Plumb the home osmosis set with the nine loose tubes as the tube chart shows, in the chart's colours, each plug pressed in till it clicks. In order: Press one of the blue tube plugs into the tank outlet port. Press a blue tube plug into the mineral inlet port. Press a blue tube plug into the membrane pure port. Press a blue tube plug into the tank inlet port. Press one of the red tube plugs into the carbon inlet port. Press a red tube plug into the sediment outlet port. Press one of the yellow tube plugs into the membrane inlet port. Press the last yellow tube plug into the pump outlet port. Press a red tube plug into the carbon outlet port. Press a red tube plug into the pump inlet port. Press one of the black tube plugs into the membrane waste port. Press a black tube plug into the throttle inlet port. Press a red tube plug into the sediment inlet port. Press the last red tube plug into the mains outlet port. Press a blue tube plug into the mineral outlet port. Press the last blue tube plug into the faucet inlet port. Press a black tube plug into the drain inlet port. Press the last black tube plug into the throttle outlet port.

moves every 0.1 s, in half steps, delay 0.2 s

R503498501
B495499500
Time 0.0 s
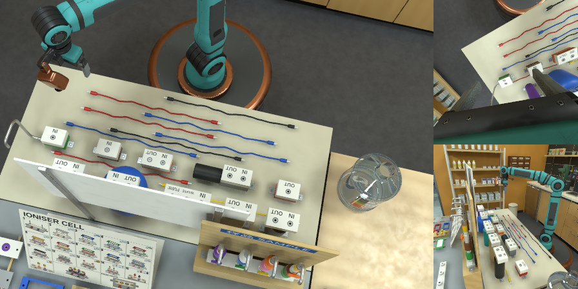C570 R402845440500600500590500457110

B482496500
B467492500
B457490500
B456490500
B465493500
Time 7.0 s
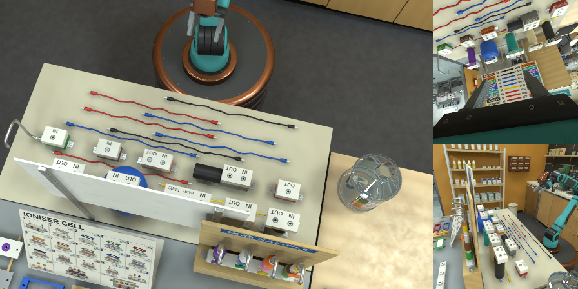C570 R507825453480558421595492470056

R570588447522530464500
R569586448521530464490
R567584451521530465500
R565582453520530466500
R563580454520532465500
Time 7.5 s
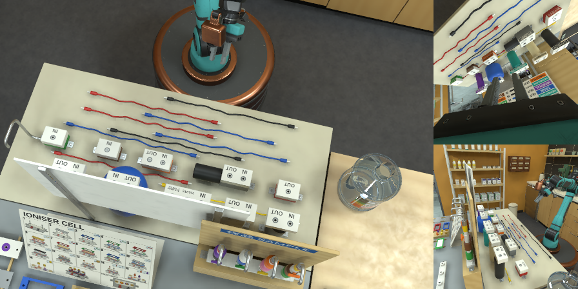C570 R519841444482572433584477452027

R563578454520532466500
R562578456520532465500
R562576458519532465500
R561576459519532465500
R561574457518532466500
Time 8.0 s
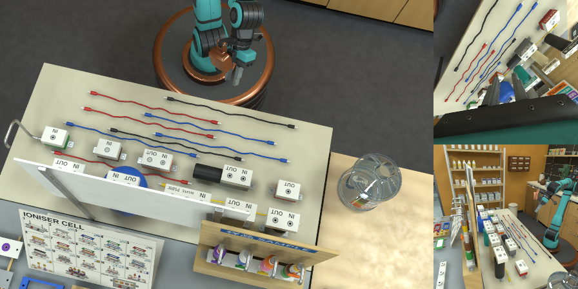C570 R532857434487584447565467431027

R562574458517532466500
R562574458519534467500
R560574460520534468500
R560574459520532465500
R560574460522532465500
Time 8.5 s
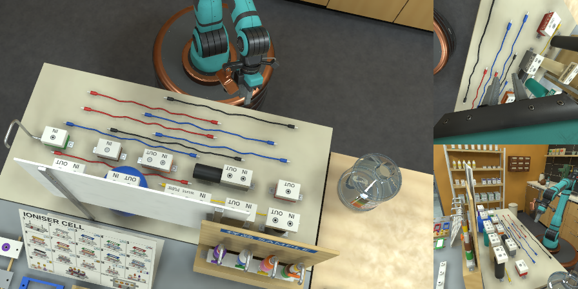C570 R545874425499592462536465414027

R562574460521530465500
R561574461522530466500
R562576460522530467500
R561578461524530467500
R562580462524528465500
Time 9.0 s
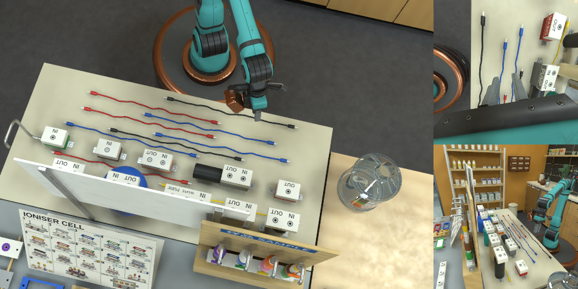C570 R556888417512596473511472405027

R560584464524528466500
R555586468525526467500
R542584474523522470500
R528576482521518475500
R515552491513512484500
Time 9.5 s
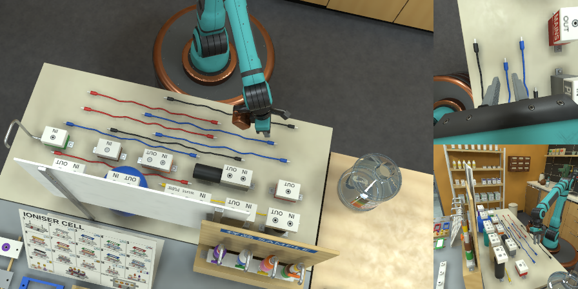C570 R569906409531594486485491402027

hold
hold
hold
hold
hold
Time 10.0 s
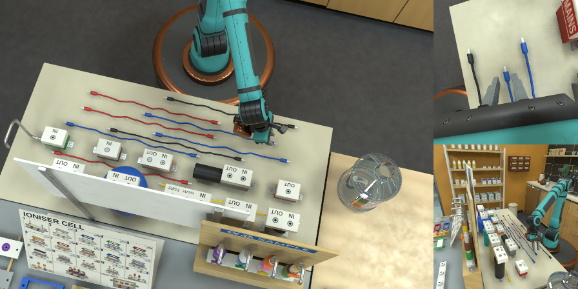C570 R572915407539592491478500402027

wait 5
R499496504
R497496505
hold
R499496504
hold
hold
R500512500500500498494
R500526498
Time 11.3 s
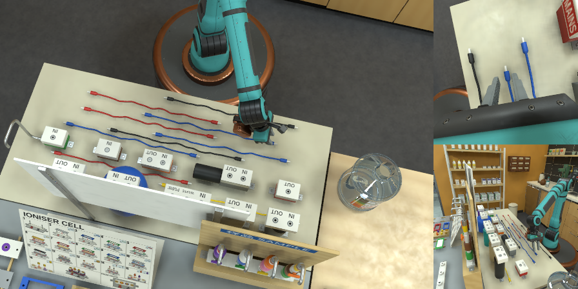C570 R572915407539592491478500402027

R500540498
R500542500
R498534502
R498524502
R498512500
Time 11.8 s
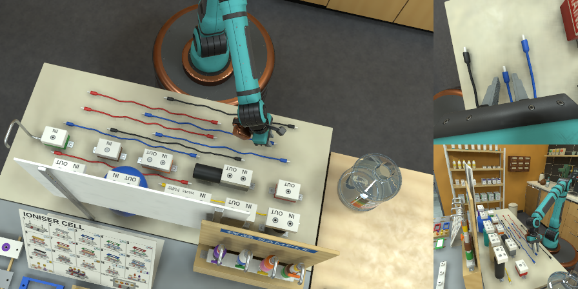C570 R572921407540591491478500402020

hold
hold
R498498502500502500479
hold
hold
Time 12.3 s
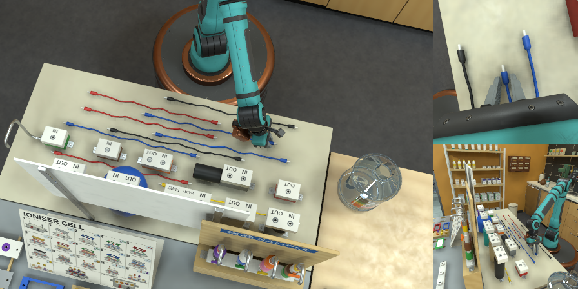C570 R572924407540591491478500402021

hold
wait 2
R496474499497494505500
R488448491493490512500
R469420474488482521500
R448406458486478530500
